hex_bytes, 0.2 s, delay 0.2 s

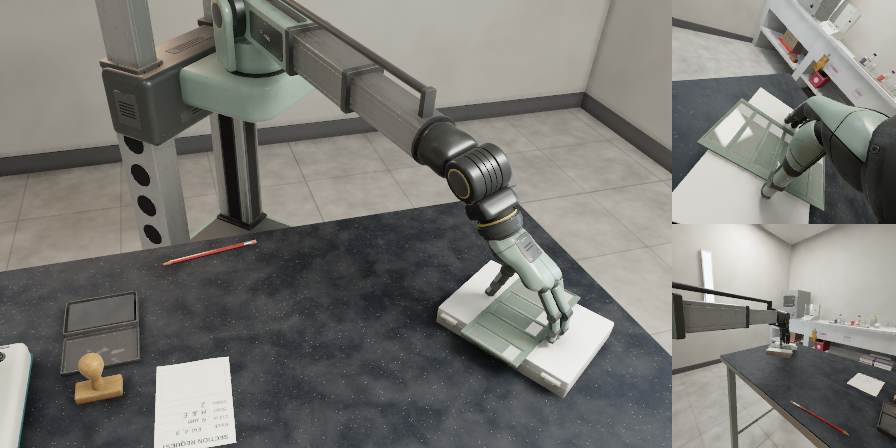R 305 651 665, 1 100 -1, 72 -1 -69, 96, tips 15 -12 123, 21 106 124, 4 106 125, -13 107 122. Camera 701, 1 60 80, 100 -2 0

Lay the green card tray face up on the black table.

80180580480080080008080085980D8007A780D8007A78008007A7800
